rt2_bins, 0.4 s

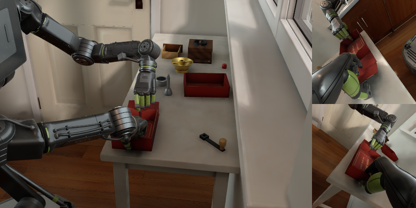R 496 -51 21, 1 20 -98, -2 98 19, 0, tips 16 39 123, 16 55 124, 7 46 61, -10 43 56, -22 42 51. L 481 185 4, -1 -8 -100, -4 100 -8, 27, tips 16 -18 106, 16 -76 107, 6 -44 74, -10 -40 66, -21 -39 60. Base. Camera 720 -895 663, -14 85 -50, 99 17 0

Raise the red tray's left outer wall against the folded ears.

0 128 128 128 128 128 128 255 128 128 128 128 128 128 128 128 128 128 128 128 128 128 128 129 107 144 128 128 128 184 128 128 128 128 128 128 128 128 128 128 128 128 128 128 128 128 128 128
